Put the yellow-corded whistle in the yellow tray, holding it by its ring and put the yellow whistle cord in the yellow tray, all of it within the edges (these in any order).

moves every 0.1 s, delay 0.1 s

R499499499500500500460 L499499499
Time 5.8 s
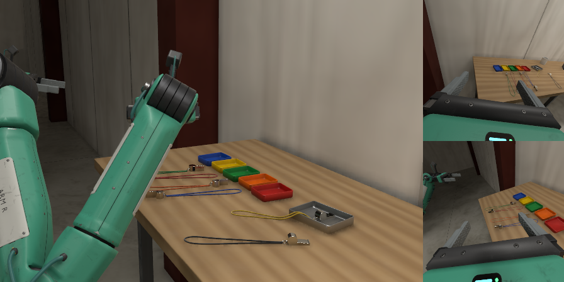C514 R472554494482532593598502518110e438603396 L387553610598516512512500401110e267601573

R500500499500501500460
R503501499499502499460
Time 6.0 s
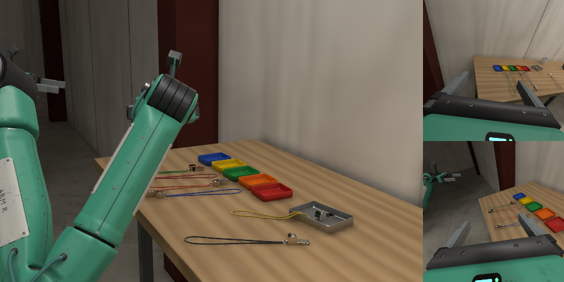C514 R473554494482532593598502518098e438603396 L387553610598516512512500401110e267601573

R508504499498505499460
R513506499497508499460
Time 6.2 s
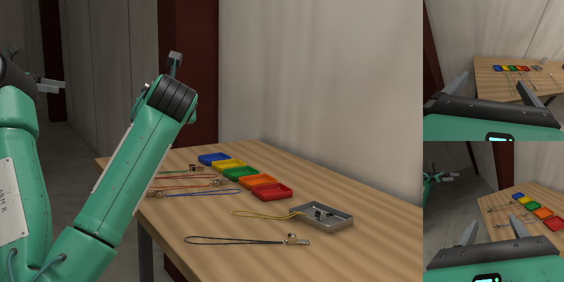C514 R474555494484533593599501516070e438603396 L387553610598516512512500401110e267601573

R518509499496511498460
R524512499495514498479
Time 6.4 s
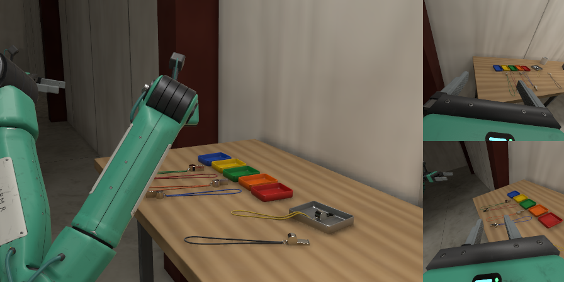C514 R477556493491535593600501510036e437603395 L387553610598516512512500401110e267601573

R527515499495517497500
R529516499494518497500
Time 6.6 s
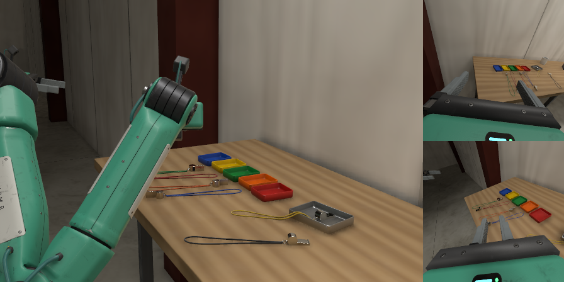C514 R484560493504540592600499495026e436602394 L387553610598516512512500401110e267601573

R529515499494518497500
R530515499493519497500
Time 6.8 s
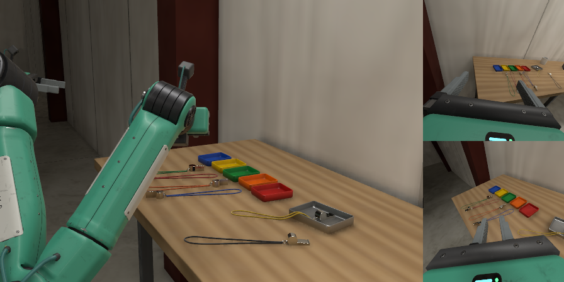C514 R490564493517544588598497483026e436601393 L387553610598516512512500401110e267601573

R530516499493519497500
R530516499494518497500
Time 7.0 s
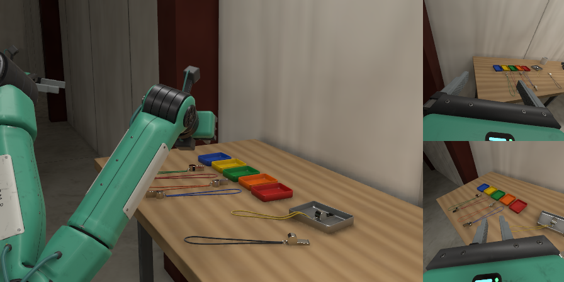C514 R495566493526547584596495473026e436601392 L387553610598516512512500401110e267601573

R531516499494518497500
R530515499493518497500
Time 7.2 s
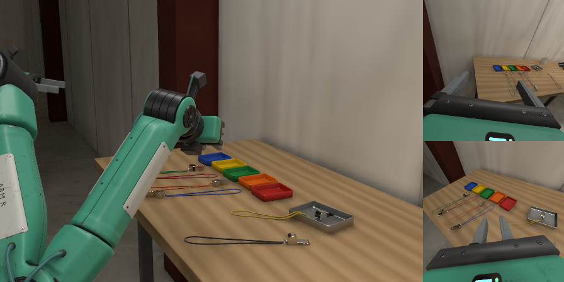C514 R504571493540550577591491459026e438600393 L387553610598516512512500401110e267601573

R530515499493519497500
R530515499494519497500
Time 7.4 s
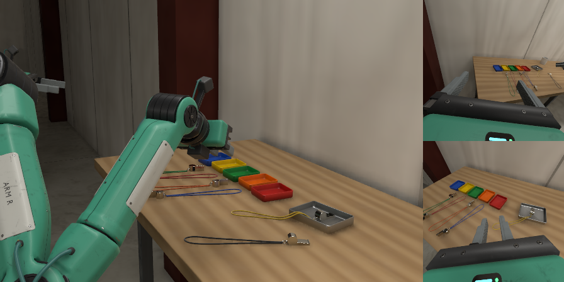C514 R510574493551553568584487447026e440600394 L387553610598516512512500401110e267601573

R530515499494518497500
R530515499493518497500e519499512
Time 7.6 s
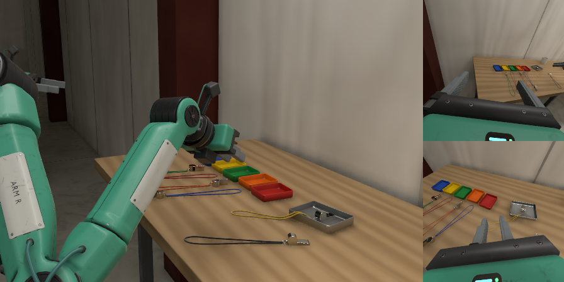C514 R517578493560555558576483437026e443600396 L387553610598516512512500401110e267601573

R530515499493518498500e521498513
R528515499494517499500e522498515
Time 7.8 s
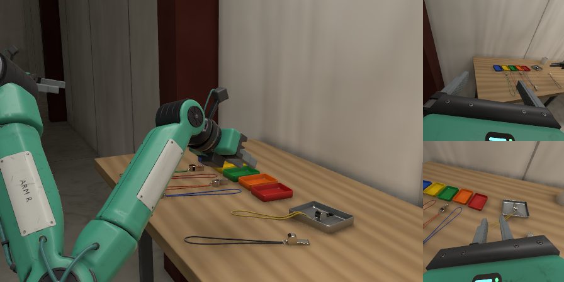C514 R522580493566556550570480431026e445600398 L387553610598516512512500401110e267601573

R527514499494516501500
R525512499494514504500
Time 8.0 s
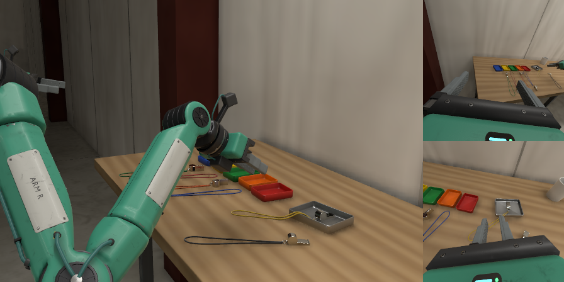C514 R528584493571558539561477424026e450600400 L387553610598516512512500401110e267601573

R524511499494511508500
R522511498495509512500
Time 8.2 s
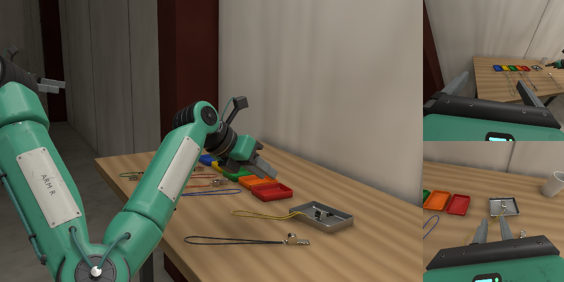C514 R535587492571564528553476419026e458598405 L387553610598516512512500401110e267601573

R519509498496507515500
R517508499496505517500
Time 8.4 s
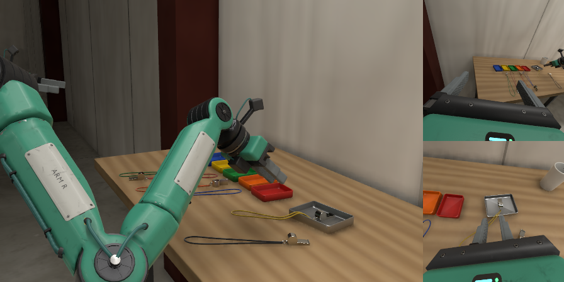C514 R538589492567570524552479417026e461596407 L387553610598516512512500401110e267601573

R517508499496504518500
R518508499496505519500
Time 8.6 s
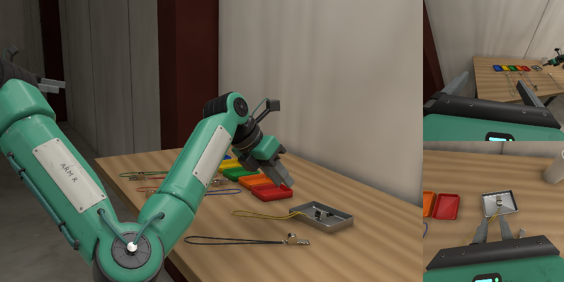C514 R542591492558579520551483416026e467593410 L387553610598516512512500401110e267601573

R517508498496505519500
R517508499496505518500
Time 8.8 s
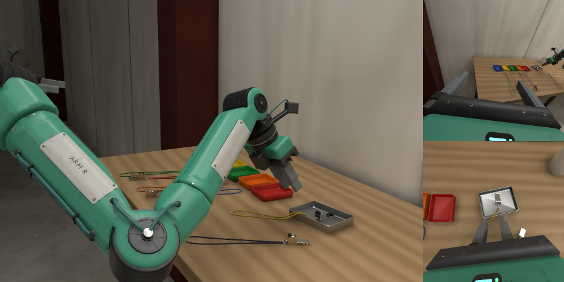C514 R547593492545588515550489414026e476587416 L387553610598516512512500401110e267601573

R517508499497505517500
R517507499497505517500
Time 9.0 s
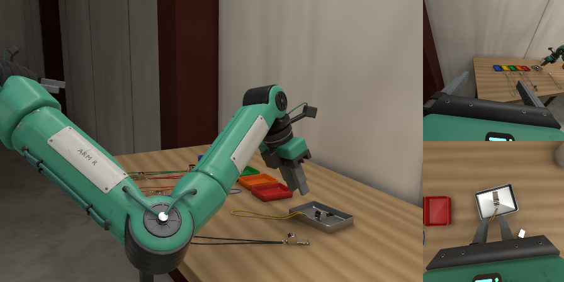C514 R550595492536592512549492413026e478585417 L387553610598516512512500401110e267601573

R514506498497504515500
R512505498497503512500
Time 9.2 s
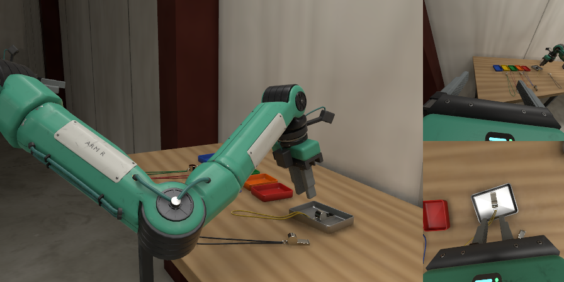C514 R553597492525597509547496412026e483580421 L387553610598516512512500401110e267601573

R508503499498502509500
R505501499499502506500e509484504
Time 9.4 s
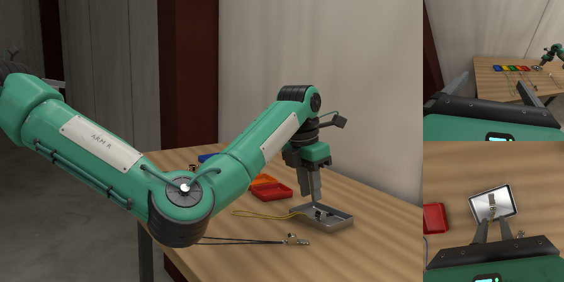C514 R556598492517598507546499411026e486577423 L387553610598516512512500401110e267601573

R502500499500501503500e505488499
hold
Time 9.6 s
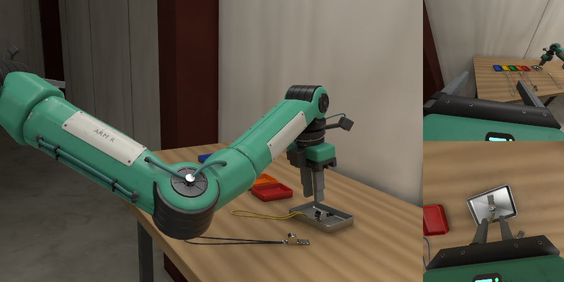C514 R557599492512599506544500410026e489572424 L387553610598516512512500401110e266601573

hold
hold
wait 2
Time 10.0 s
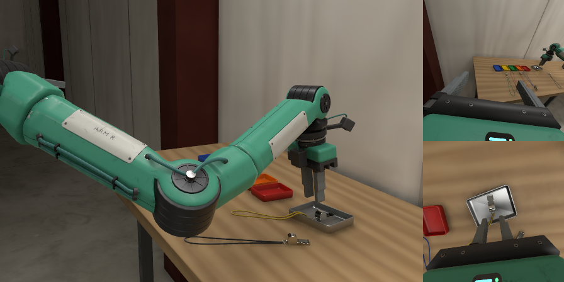C514 R557599492513599507545500411026e489572424 L387553610598516512512500401110e266601573

hold
R498497499
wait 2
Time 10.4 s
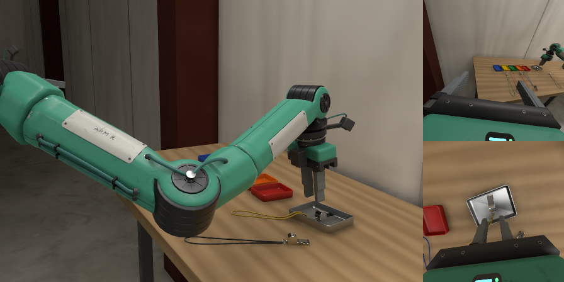C514 R557598492513599507545500411026e489572424 L387553610598516512512500401110e266601573

hold
R498502500499500502504
R498506500498500503500
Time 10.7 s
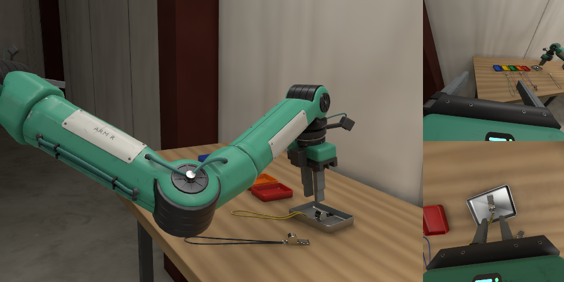C514 R557598492513599507545500411026e489572424 L387553610598516512512500401110e267601573

R498511500497500505500e507486502
R498515500496500507500e509479502
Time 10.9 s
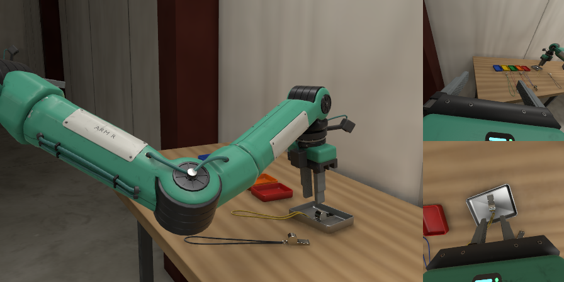C514 R557600492509599505545500411030e490570424 L387553610598516512512500401110e267601573

R499516499497500507500e508482503
R499515499498500505500e505492505
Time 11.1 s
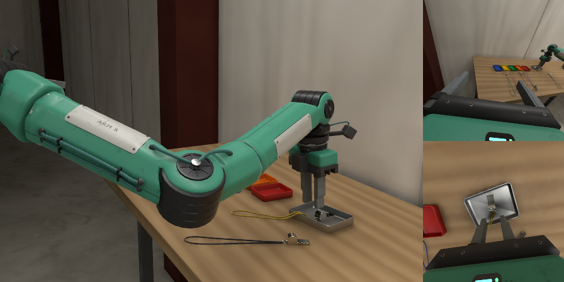C514 R556603492505600502545500411030e491567425 L387553610598516512512500401110e267601573

R498514499499500503500
R498512500
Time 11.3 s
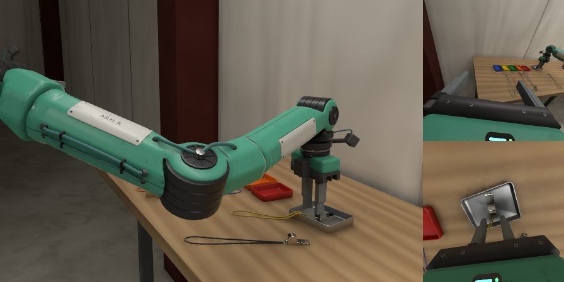C514 R557608492500600500545500411030e492565426 L387553610598516512512500401110e267601573

R499509499
R499505499
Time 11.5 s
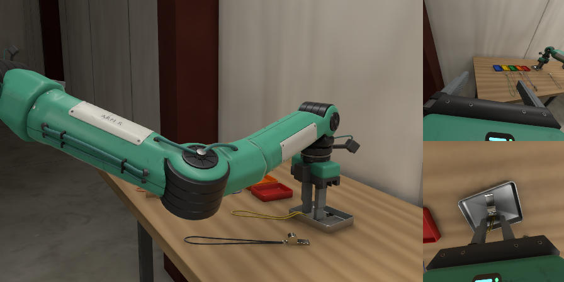C514 R556610492500600500545500411030e492566426 L387553610598516512512500401110e267601573

R499501499
hold
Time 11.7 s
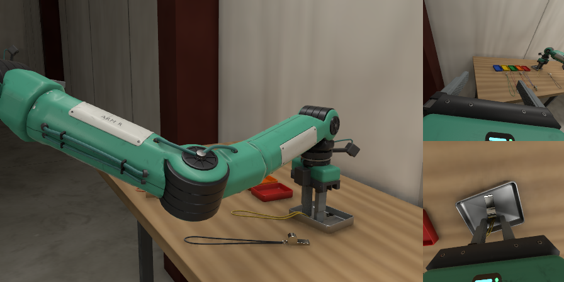C514 R557611492500600500545500411030e492566426 L387553610598516512512500401110e267601573

hold
R499500500500500500486
